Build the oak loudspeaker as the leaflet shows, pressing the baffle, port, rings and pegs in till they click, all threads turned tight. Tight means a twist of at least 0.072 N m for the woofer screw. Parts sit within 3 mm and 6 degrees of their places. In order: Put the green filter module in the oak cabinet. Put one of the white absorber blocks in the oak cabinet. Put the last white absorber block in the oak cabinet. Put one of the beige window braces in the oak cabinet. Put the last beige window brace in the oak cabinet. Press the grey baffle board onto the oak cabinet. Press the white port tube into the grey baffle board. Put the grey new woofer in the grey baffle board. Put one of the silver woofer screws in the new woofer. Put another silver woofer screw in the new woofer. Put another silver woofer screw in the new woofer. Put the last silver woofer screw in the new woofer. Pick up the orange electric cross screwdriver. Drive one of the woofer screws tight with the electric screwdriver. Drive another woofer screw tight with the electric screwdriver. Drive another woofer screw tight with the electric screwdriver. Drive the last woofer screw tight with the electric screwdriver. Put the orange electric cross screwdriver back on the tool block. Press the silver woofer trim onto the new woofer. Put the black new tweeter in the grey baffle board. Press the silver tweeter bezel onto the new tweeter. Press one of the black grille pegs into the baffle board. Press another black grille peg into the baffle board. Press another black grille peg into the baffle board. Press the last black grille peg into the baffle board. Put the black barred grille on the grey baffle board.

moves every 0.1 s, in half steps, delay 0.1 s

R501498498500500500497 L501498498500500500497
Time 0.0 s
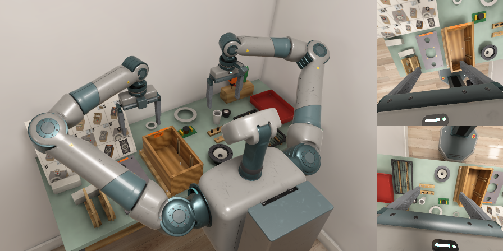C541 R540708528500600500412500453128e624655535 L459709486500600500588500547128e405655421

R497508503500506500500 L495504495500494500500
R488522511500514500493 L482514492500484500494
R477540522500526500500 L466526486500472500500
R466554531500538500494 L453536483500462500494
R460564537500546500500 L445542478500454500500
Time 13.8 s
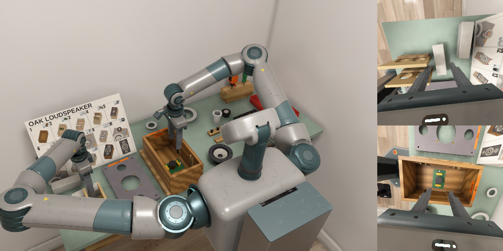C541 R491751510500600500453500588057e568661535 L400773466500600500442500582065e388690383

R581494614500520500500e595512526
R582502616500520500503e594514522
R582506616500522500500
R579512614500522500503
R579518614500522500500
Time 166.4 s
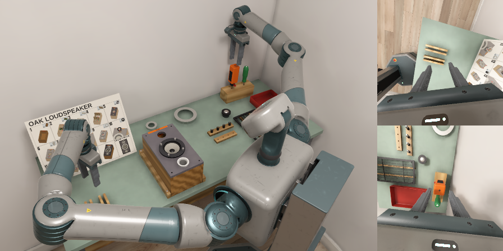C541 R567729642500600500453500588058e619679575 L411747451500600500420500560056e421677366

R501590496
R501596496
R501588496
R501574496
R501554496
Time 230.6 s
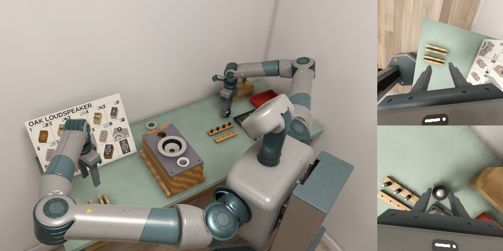C541 R557785602500600500549500587056e635696573 L411747451500600500420500560056e421677366

hold
R501496498500500500496
hold
R500496498500500500496
hold
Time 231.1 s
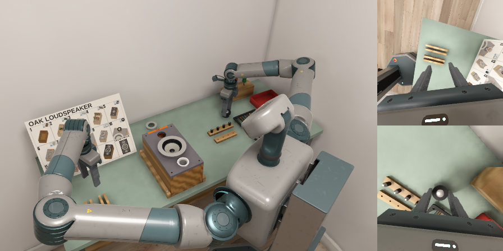C541 R557785602500600500549500587051e635696573 L411747451500600500420500560056e421677366

hold
R501476498
R499454496
R486432485
R470424468
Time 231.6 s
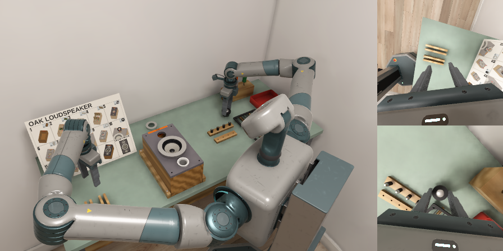C541 R557782602500600500549500587051e636695573 L411747452500600500420500560056e421677366

R446424447
R430430431
R417436422
R414440416e425456514
R414440416e418450512
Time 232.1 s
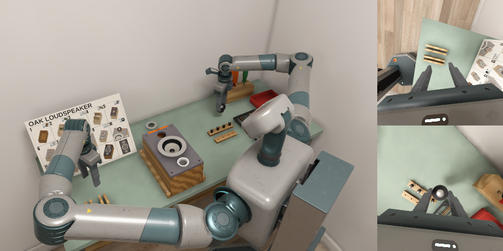C541 R546767591500600501549500587051e629689575 L411747451500600500420500560056e421677366

R414438416
R414440416
R414440416
R414440416
R414440416e404450493
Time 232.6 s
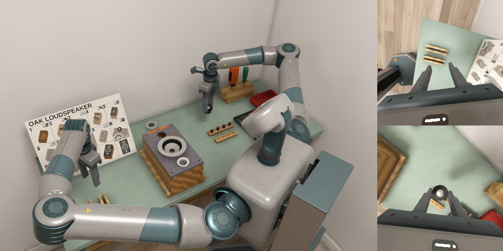C541 R527755574500600501549500587051e612679576 L411747451500600500420500560056e421677366

R414440416e400448487
R412442417e399448482
R411446415
R411454415
R409462413
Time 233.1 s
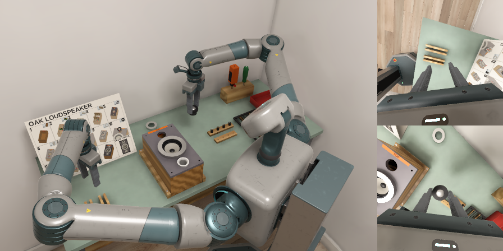C541 R508743556500600500549500587051e591668574 L411747451500600500420500560056e421677366

R406468412
R406474410e385472458
R406480410e386476454
R406490410e387482449
R411504415e393494450
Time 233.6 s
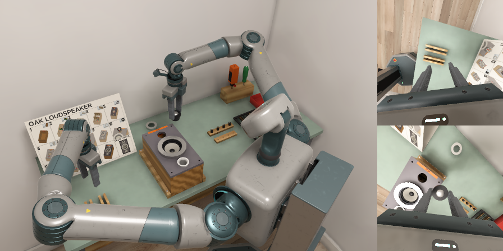C541 R487736537500600500549499587051e567661566 L411747451500600500420500560056e421677366

R435530436
R462554462
R486558485
R499546496
R504526499
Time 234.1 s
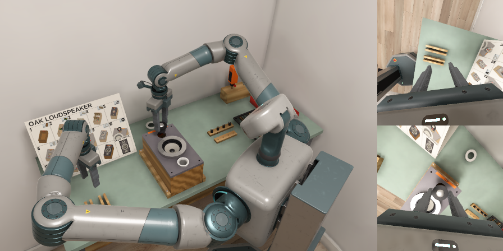C541 R474743525500600500549499587051e551663559 L411747451500600500420500560056e421677366

hold
R502502500
hold
hold
R504498501
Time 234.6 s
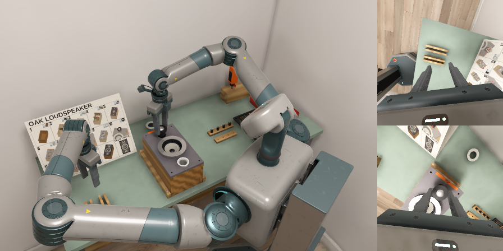C541 R474747525500600500549500587051e550665560 L411747451500600500420500560056e421677366

hold
hold
R507498502
hold
hold
hold
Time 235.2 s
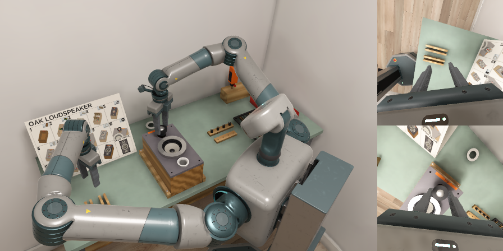C541 R474747525500600500549500587051e551665560 L411747451500600500420500560056e421677366

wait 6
R502498500
hold
hold
R500504500
R500512500
R500516500
R502516500
R502510500
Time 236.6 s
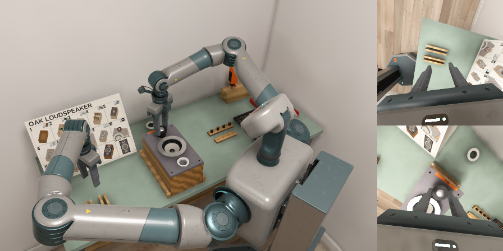C541 R474749525500600500549500587051e550666560 L411747451500600500420500560056e421677366

hold
hold
hold
hold
R502502500
R502508500
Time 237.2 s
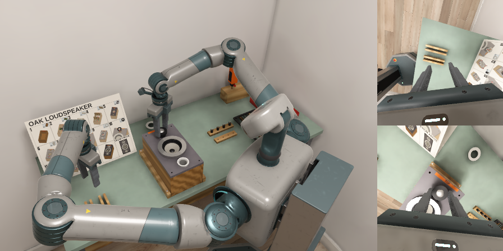C541 R474751525500600500549500587051e550667560 L411747451500600500420500560056e421677366

R502514500
R502516500
R502516500
R502514500
hold
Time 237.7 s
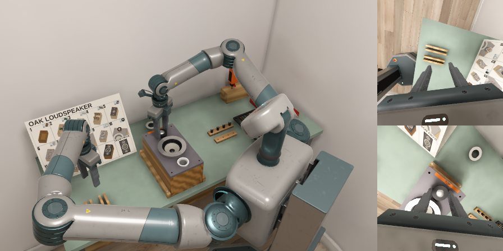C541 R474753525500600500549500587051e549669561 L411747451500600500420500560056e421677366

hold
hold
R502500500500500500511
hold
hold
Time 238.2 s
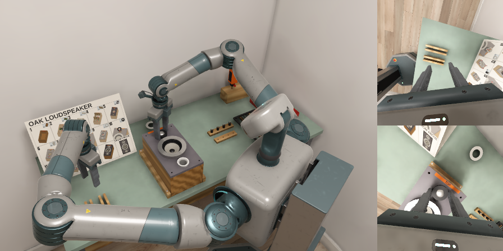C541 R474755525500600500549500587062e549669561 L411747451500600500420500560056e421677366

hold
R502494501
R502476501
R503454503500500502503
R498434515500496502500
R492428535500490500507
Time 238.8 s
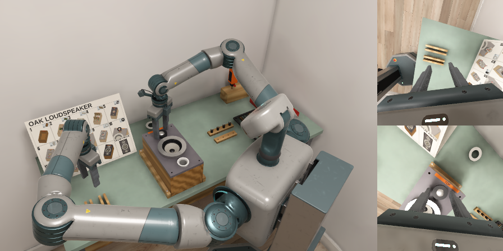C541 R473752525500600500549500587065e550668561 L411747451500600500420500560056e421677366

R478446569500480500500e502494500
R467472601500470500507e497514505
R460496621500466500500e487532507
R457510628500464500504e481542505
R460528623502464500500
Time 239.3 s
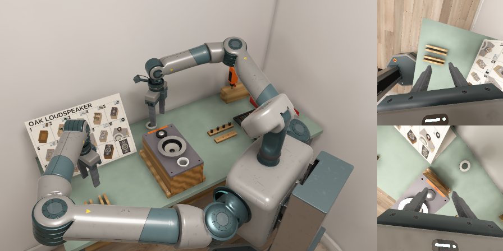C541 R468743540500600500535500594079e551667561 L411747451500600500420500560056e421677366

R464550612502466501500
R468576596502472501500
R473598583502476501500
R476612572502478501500
R479616567502480501500
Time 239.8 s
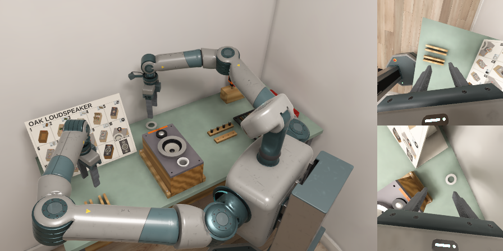C541 R460752562500600499514500599083e545680562 L411747451500600500420500560056e421677366

R479608559502482501500
R484594551502486501500
R490572533500490502500
R496552517
R499528506
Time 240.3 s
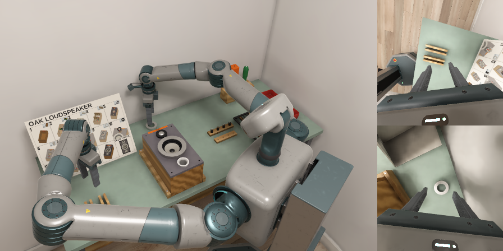C541 R456775575500600500501500600083e539695561 L411747451500600500420500560056e421677366

hold
hold
hold
hold
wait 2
R504514499500500500494
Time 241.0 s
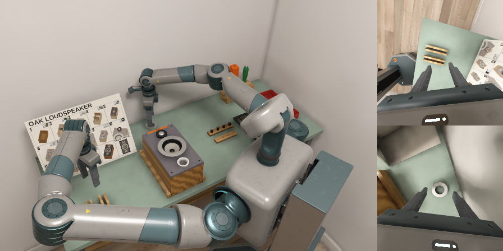C541 R455780577500600500499500600083e538698560 L411747451500600500420500560056e421677366

R504528499500500500491
R503542497
R503542497
R503536497
R504526499
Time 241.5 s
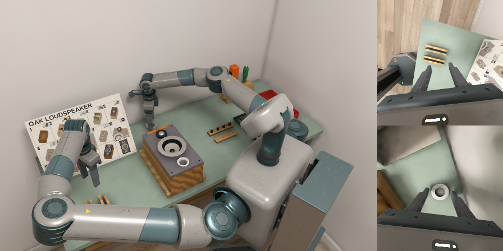C541 R455787577500600500499500600074e538701560 L411747451500600500420500560056e421677366

R504516499
hold
hold
hold
R502498500500500500460
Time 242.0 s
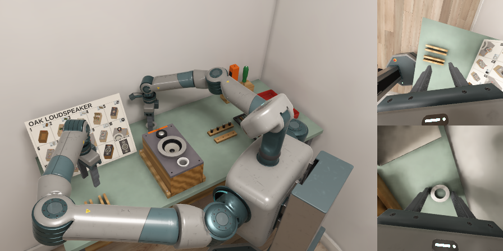C541 R455790577500600500499500600074e538703560 L411747451500600500420500560056e421677366

R502498500500500500460
R502498500500500500460
R502498500500500500490
R504498499500500500490
R504498499500500500490
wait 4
R502476500
